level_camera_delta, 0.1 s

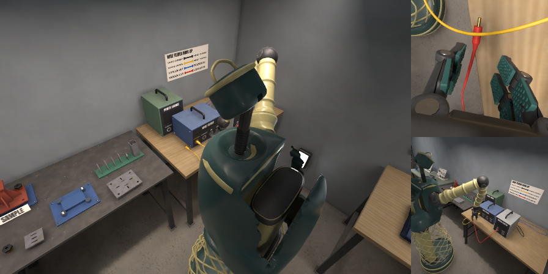R 106 1036 1122, -13 99 -4, -32 -1 95, 50. Base. Camera 1124, 1 64 77, 100 -1 0

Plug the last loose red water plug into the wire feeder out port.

R496498492499496500500 B500500500
